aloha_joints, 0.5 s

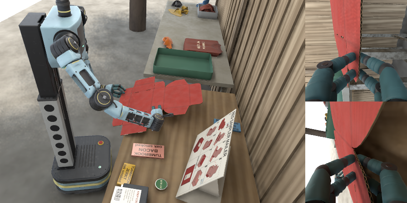R joints 33 34 -45 45 125 -67 55, 530 -199 848, 21 88 -43, 17 -47 -87, 0, tips 19 -8 128, 19 6 128, -19 7 128, -19 -6 127. L joints -8 26 -62 60 -121 -64 155, 340 159 742, 97 -25 -6, -6 1 -100, 0, tips 19 7 130, 19 -7 130, -19 -6 130, -19 7 131. Torso joints 793. Base. Camera 295 -1238 1770, 15 77 -62, 99 -14 6
[-0.138, 0.452, -1.089, 1.042, -2.112, -1.113, 2.705, 0.00, 0.019, 0.007, 0.130, 0.019, -0.007, 0.130, -0.019, -0.006, 0.130, -0.019, 0.007, 0.131, 0.584, 0.596, -0.780, 0.786, 2.185, -1.165, 0.953, 0.00, 0.019, -0.008, 0.128, 0.019, 0.006, 0.128, -0.019, 0.007, 0.128, -0.019, -0.006, 0.127, 0.793, 0.000, 0.000, 0.000]

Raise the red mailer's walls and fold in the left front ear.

[-0.295, 0.641, -0.956, 1.504, -1.862, -0.807, 2.377, 0.00, 0.019, -0.016, 0.116, 0.019, 0.028, 0.105, -0.019, 0.027, 0.107, -0.019, -0.031, 0.099, 0.551, 0.577, -0.739, 0.770, 2.199, -1.154, 0.802, 0.00, 0.019, 0.009, 0.118, 0.019, -0.022, 0.108, -0.019, -0.022, 0.107, -0.019, 0.019, 0.110, 0.793, 0.000, 0.000, 0.000]
